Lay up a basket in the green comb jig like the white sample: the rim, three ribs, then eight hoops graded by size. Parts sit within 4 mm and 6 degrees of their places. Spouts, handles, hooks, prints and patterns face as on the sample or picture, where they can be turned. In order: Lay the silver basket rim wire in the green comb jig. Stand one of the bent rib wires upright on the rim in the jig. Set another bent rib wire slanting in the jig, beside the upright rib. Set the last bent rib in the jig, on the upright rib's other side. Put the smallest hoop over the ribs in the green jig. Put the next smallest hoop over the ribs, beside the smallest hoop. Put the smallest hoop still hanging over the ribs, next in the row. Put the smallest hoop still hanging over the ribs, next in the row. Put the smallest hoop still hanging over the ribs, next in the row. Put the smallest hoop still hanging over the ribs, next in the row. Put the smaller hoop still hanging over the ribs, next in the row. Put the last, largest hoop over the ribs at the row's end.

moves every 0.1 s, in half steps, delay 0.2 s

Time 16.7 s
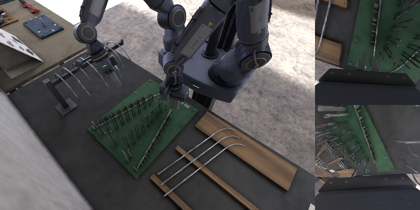C554 R452638379538589474470539587012e458541452 L513658364508599491413512548012e548533376

R516470536506526485500 L518500448479520476500
R514470534506526485500 L518500448479520476500
R516470533506526485500 L516498446477518474500
R518470532506526485500 L516498449479518476500
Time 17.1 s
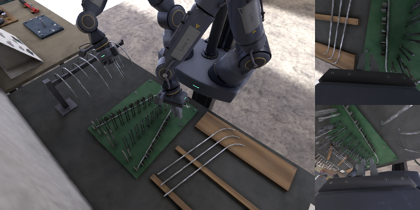C554 R456631388543585469495536593012e463536460 L516658350526592471427538556012e541537380

R517470535506526485500 L518498448480520475500
R517470535507526487500 L516498446479520476500
R515470532507524487500 L516500446479518476500
R514472527506522488500 L519502447480518478500
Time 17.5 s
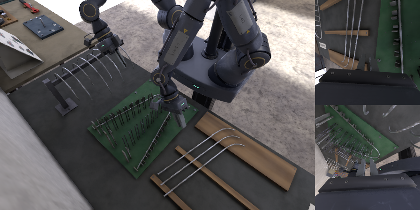C554 R458626394545582465515532593012e470532467 L519658341536582456442557558012e532542385

R511478524504518489500 L524514446485514481500
R510482520503516490500 L525524450490510487500
R508488514502510493500 L520524461493504495500
R507492509502506496500 L516518478497502500500
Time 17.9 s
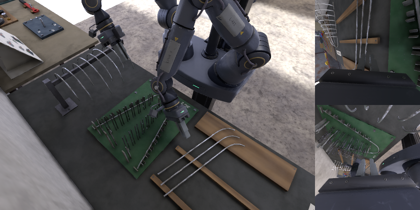C554 R460620400546579460533526591012e477530472 L523659329542569441459573555012e524549388

L511510491
L506502498500500500500
R503498500
hold
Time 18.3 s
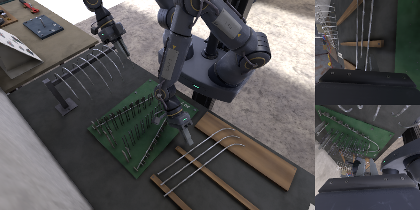C554 R461618402547578459539524589012e479529474 L526664323542566438463575554012e520554387

L503500498
L510510490
L517520479
L517524476
L517520479
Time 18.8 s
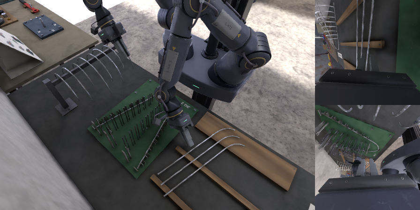C554 R461618402547578459539524589012e479529474 L526665322543566438463575554012e520555387

L511512489
hold
hold
hold
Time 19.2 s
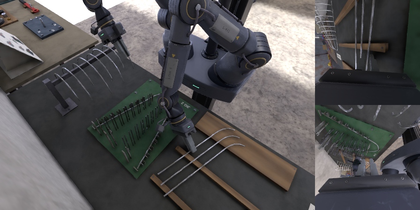C554 R461618402547578459539524589012e479529474 L529669318543566438463575554012e517559384

L503498500500500500487
hold
hold
hold
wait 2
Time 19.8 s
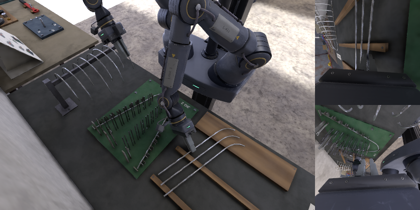C554 R461618402547578459539524589012e479529474 L529669318543566438463575554004e517559384

L502488499501500502500
L502470499505500506500
L500446503510500513500
L495426507516500518500
L486428511521500524500
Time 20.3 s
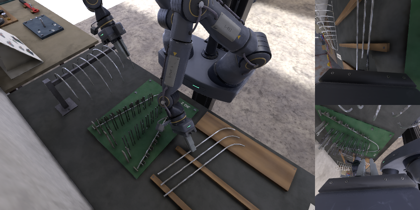C554 R461618402547578459539524589012e479529474 L529666318541568439461574555004e520555383

L476450514524500527500
L468470518525500529500
L465478520525500529500
L466480522525500529500
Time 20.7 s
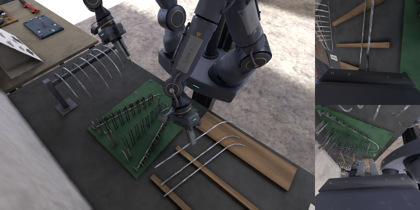C554 R461618402547578459539524589012e479529474 L526653320529581450451558565004e539538377

L466482522526500530500
L466482522525500529500
L463482521525500529500
L464482523527500527500
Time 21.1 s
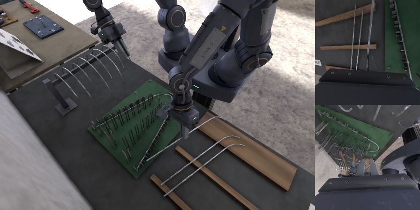C554 R461618402547578459539524589012e479529474 L518649325510594466441533574004e554532369

L464482523526500530500
L464480523526500530500
L464480523526500530500
L465482520525500529500
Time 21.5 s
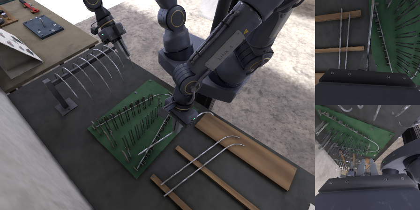C554 R461618402547578459539524589012e479529474 L510645329490598484437506577004e566531361

L466482522525500529500
L464480523525500529500
L464480523525500529500
L458480528526500530500
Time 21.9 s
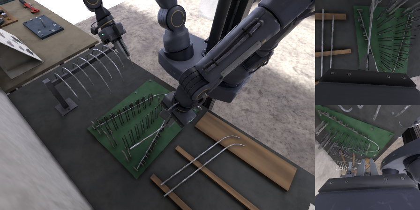C554 R461618402547578459539524589012e479529474 L503642333471596501438481576004e574533354

L450482537526500530500
L437488549521500527500
L426492561516500523500
L425502564512502519500
